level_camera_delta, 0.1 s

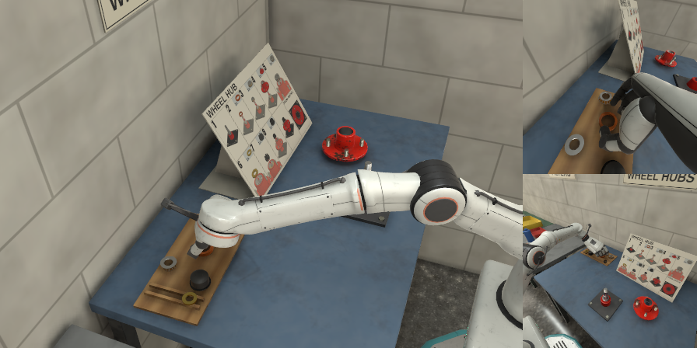R -180 970 927, -41 90 15, 35 0 94, 36, tips 22 27 163, 22 106 165, 9 62 106, -14 57 94, -30 55 85. Base. Camera 1015, -2 64 77, 100 3 0

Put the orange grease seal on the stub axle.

R501519500500500500499t500500500i500500500m500500500r500500500l500500500 B500500500
